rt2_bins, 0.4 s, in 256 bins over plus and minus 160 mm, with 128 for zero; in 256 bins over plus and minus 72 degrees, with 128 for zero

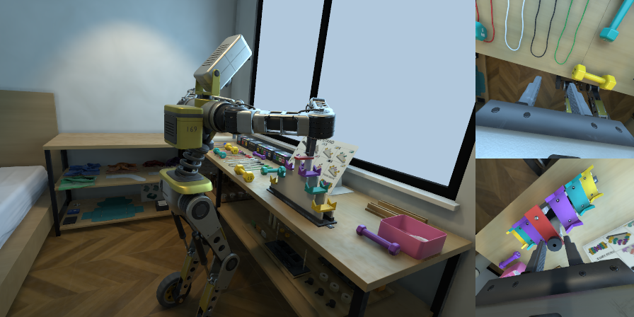R 405 -307 251, 0 0 -100, 55 84 0, 35. L 420 270 211, 0 0 -100, -14 -99 0, 52. Base. Camera -482 -937 471, 59 77 -25, 80 -59 8

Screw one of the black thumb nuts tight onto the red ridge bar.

0 128 128 128 128 128 209 174 128 128 128 128 128 128 135 128 128 128
